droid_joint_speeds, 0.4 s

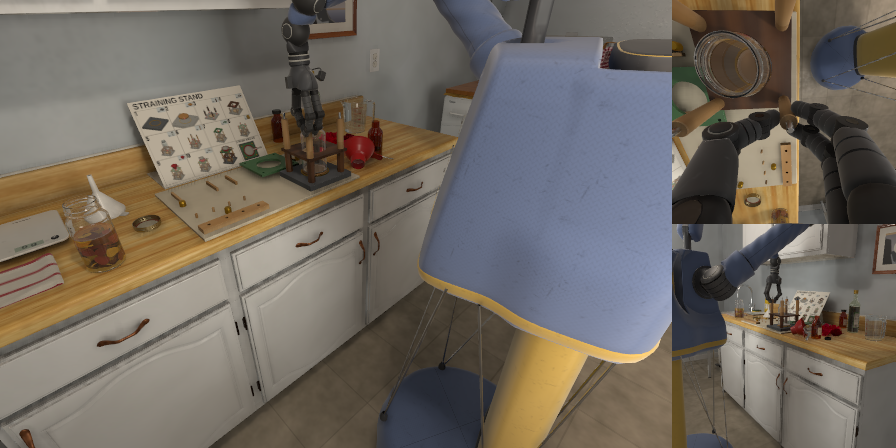R joints 135 26 -117 117 -67 37 18, 628 -71 1119, -7 1 -100, -93 35 7, 9, tips 0 -16 176, 15 18 178, -15 14 178. Torso joints 622. Base. Camera -36 776 1426, 48 -71 -52, -84 -54 -2

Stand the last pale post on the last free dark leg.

[0.00, 0.00, 0.00, 0.00, 0.00, 0.00, 0.00, 0.82, 0.000, -0.034, 0.002, 0.000, 0.031, 0.001, 0.000, 0.036, 0.001, 0.000, 0.000, 0.000, 0.000]
